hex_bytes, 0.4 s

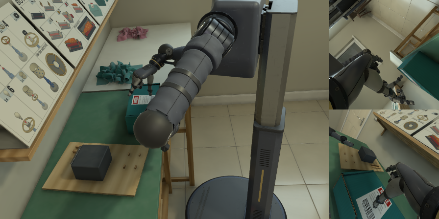R -175 731 1169, -32 91 -27, -70 -42 -58, 72, tips 15 -12 122, 15 105 124, 6 44 74, -10 41 66, -21 39 59. L -60 728 1042, -50 11 86, -83 -35 -43, 71, tips 15 12 123, 15 -105 123, 6 -43 74, -10 -40 66, -22 -39 59. Base. Camera 881, -5 58 82, 100 9 0

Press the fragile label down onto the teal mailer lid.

8047A08E18008008003FD8008008008008008008008008008008008008008008008037FA802800800800417800800800800800800800800800800800800800800800800800800
